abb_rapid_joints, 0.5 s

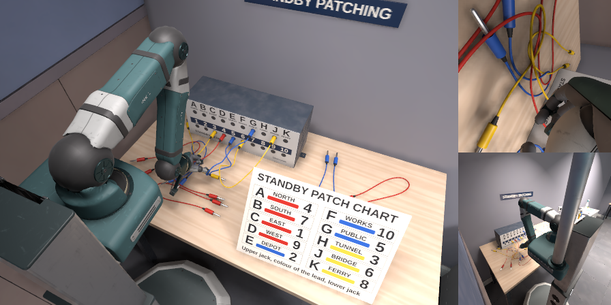R joints 0 74 133 -76 -75, 435 -30 70, 51 -58 -64, 60 77 -23, 17, tips 17 25 106, 17 69 107, 7 44 74. Torso joints 792. Base. Camera -154 -431 963, 58 30 -76, 41 -91 -5
MoveAbsJ [0.2,73.8,132.6,-76.1,-74.7], vmax, fine, tool0;
g_MoveTo 16.8;
Set_thumb [17.0,24.6,106.4];
Set_index [17.0,68.9,107.4];
Set_middle [6.6,43.9,73.9];
Set_torso [792.5];
Set_base [0.0,0.0,0.0];

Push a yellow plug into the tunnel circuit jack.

MoveAbsJ [10.1,83.8,133.2,-96.3,-59.9], vmax, fine, tool0;
Set_thumb [16.6,24.3,106.8];
Set_index [16.9,68.8,107.4];
Set_middle [6.6,44.0,74.1];
Set_base [0.1,0.0,0.0];
